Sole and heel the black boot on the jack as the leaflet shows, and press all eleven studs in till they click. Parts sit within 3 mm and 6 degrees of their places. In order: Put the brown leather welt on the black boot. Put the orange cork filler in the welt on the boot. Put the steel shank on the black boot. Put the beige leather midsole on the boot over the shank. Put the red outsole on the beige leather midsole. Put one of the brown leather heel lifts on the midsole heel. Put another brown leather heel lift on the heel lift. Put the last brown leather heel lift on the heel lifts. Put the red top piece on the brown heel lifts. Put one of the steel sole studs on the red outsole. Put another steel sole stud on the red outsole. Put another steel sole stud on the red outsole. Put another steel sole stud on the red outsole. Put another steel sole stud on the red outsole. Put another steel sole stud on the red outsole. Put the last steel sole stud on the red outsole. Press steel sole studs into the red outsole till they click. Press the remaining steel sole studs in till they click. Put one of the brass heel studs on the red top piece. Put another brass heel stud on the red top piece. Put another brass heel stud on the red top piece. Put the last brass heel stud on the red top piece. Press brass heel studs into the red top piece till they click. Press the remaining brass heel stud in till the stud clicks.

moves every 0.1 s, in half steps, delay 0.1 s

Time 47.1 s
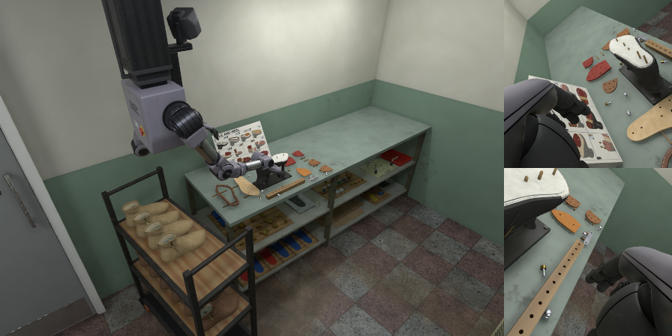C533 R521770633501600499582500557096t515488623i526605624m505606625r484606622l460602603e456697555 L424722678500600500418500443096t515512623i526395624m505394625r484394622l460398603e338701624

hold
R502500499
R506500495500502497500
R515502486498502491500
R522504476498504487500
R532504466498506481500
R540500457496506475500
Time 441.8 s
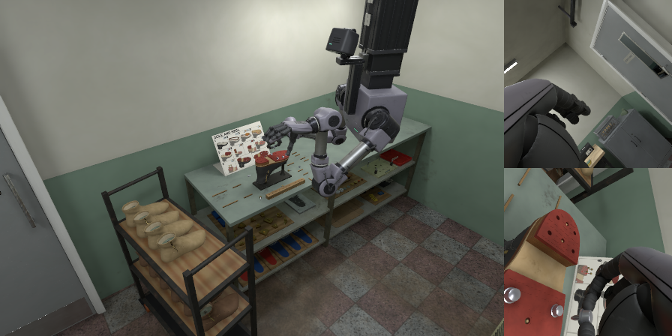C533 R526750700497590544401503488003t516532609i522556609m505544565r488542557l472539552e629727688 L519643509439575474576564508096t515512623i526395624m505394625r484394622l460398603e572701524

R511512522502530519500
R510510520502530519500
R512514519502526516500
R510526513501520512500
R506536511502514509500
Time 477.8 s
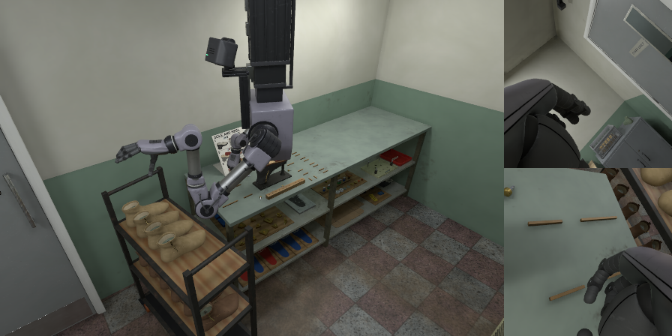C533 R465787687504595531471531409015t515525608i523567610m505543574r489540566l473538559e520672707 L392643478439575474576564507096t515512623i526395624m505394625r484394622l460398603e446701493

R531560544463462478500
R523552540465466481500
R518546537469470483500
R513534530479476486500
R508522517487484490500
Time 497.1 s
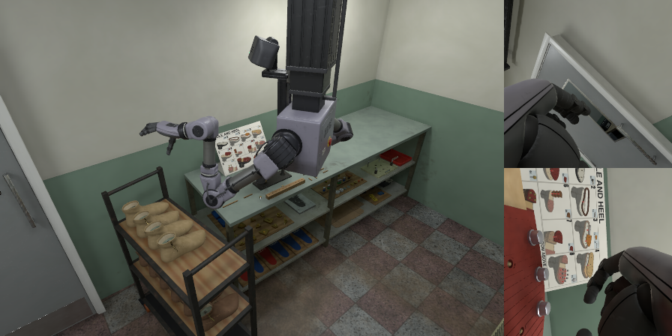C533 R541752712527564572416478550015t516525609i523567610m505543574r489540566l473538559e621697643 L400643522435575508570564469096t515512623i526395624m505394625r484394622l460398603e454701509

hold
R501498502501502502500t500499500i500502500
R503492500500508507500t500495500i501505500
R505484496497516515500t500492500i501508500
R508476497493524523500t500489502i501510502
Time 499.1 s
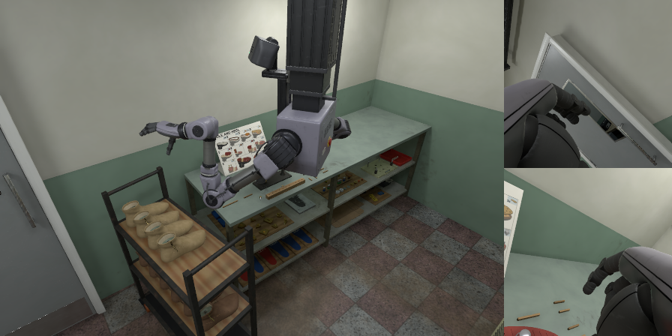C533 R549748707503594535525466590043t515507621i524586622m505543574r489540566l473538559e619695647 L400643522435575508570564469096t515512623i526395624m505394625r484394622l460398603e454701509

hold
hold
Ri500501500
Rt515507502i501510500m500501506r500500501
Rt543531496i503527496m500510531r500499516l500499506
Rt554556480i504543486m500552551r499526547l499507528
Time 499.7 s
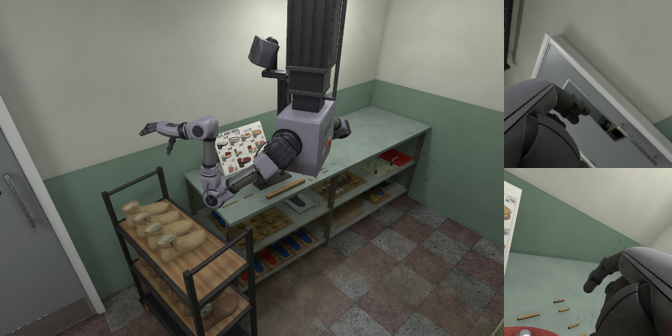C533 R549748707503594535526466590041t533514623i525597622m505544584r489539570l473537561e619695648 L400643522435575508570564469096t515512623i526395624m505394625r484394622l460398603e454701509

Rt537574462i504541480m500596531r494577547l492543544
Rt499572457m500595500r492598518l484579524
Ri501511491r493577488l484577497
Rt489517489i501506494l492538487
Rt498499502i499494506m500501499r499510492l498508493
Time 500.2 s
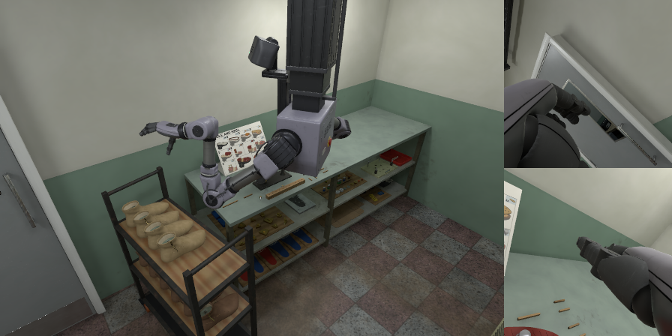C533 R549748707503594535526466590027t560601576i530639601m505648608r481638604l457617591e619695648 L400643522435575508570564469096t515512623i526395624m505394625r484394622l460398603e454701509

Rt498485510i496463524m500458518r502481512l501495504
Rt487472513i493430528m500411503r506433515l508461512
Rt474461508i492420515m500405467r508405483l515428493
Rt466459497i495445502m500440453r506425450l514431467
Rt473469492i498475497m500481467l507462457
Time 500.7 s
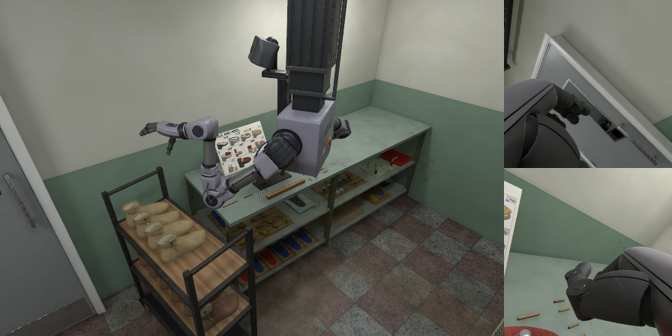C533 R549748707503594535526466590000t537562588i521557628m505546589r489546592l472547588e619695648 L400643522435575508570564469096t515512623i526395624m505394625r484394622l460398603e454701509

Rt485482494m500497490
Rt492493496i500498499m500499494r500499494l500499491
R500502500r500500498l500500497
R500508500t499499498
R500518500t499500498l500500499
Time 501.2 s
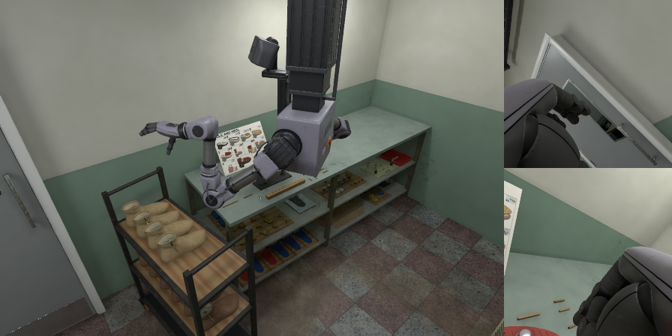C533 R549748707503594534526466590000t522544582i520546624m505543575r489540566l473538560e619696647 L400643522435575508570564469096t515512623i526395624m505394625r484394622l460398603e454701509

R500528500
R499534498t499501499i500502501
R500534500i500502501
R500530500
R500522500
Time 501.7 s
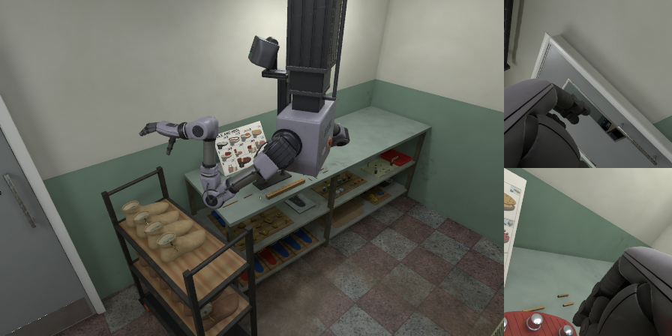C533 R549755707503594534526466590000t521544580i520547624m505543575r489540566l473538559e617703640 L400643522435575508570564469096t515512623i526395624m505394625r484394622l460398603e454701509

R500514500
R500510500
R500510500
R500508500
R500508500
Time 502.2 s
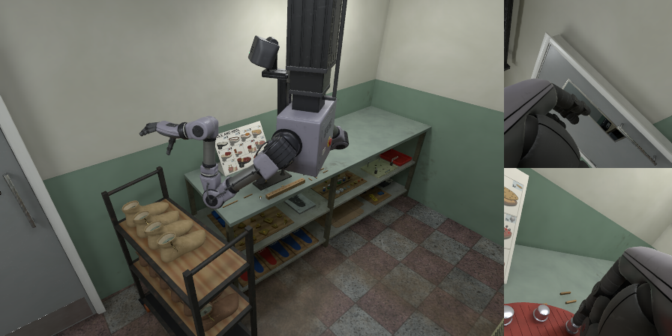C533 R549759707503594535526466590000t521544580i520547625m505543575r489540566l473538559e616706637 L400643522435575508570564469096t515512623i526395624m505394625r484394622l460398603e454701509

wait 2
R500500497
R500494497
R500486500
R500484503
R500490500
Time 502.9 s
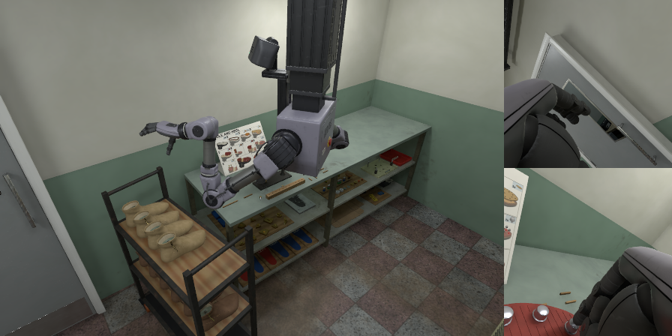C533 R549757707503594535526466590000t521544580i520547625m505543575r489540566l473538559e616706638 L400643522435575508570564469096t515512623i526395624m505394625r484394622l460398603e454701509

R500496500
hold
hold
R490500500
R480500500
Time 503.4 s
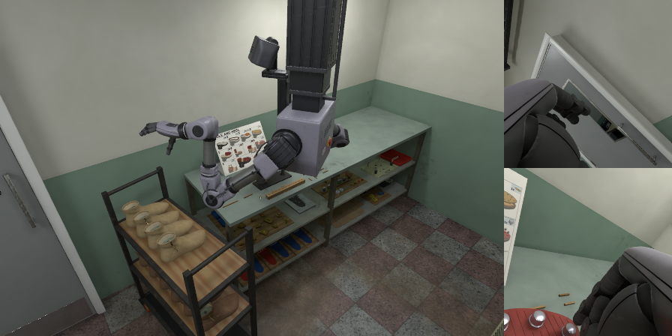C533 R549756708503594535526466590000t521544580i520547625m505543575r489540566l473538559e616705639 L400643522435575508570564469096t515512623i526395624m505394625r484394622l460398603e454701509

R470500500
R466500501
R466504501
R470506500
R483508501
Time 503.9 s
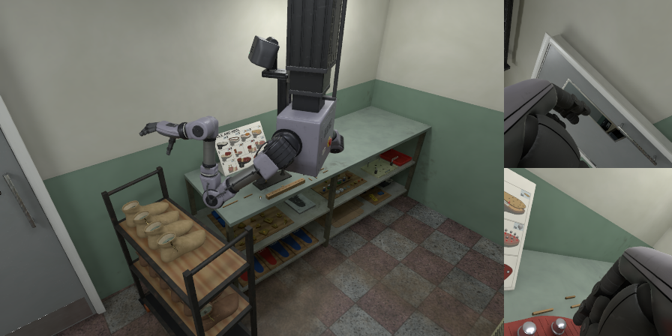C533 R541757708503594534526466590000t521544580i520547625m505543575r489540566l473538559e607714634 L400643522435575508570564469096t515512623i526395624m505394625r484394622l460398603e454701509

R493508500
R498510501
R500510500
R500510500
hold
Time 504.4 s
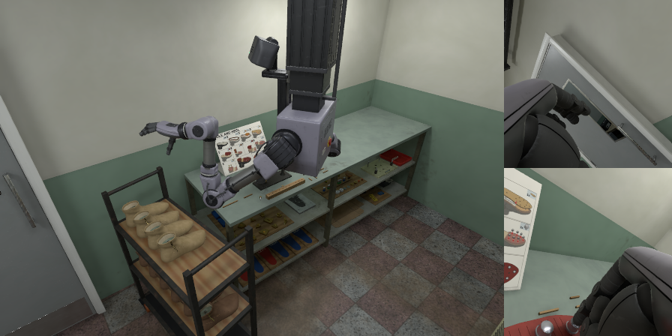C533 R539758708503594535526466590000t521544580i520547625m505543575r489540566l473538559e605716632 L400643522435575508570564469096t515512623i526395624m505394625r484394622l460398603e454701509

hold
hold
R502500499
R502494499
R500486500
R500484500
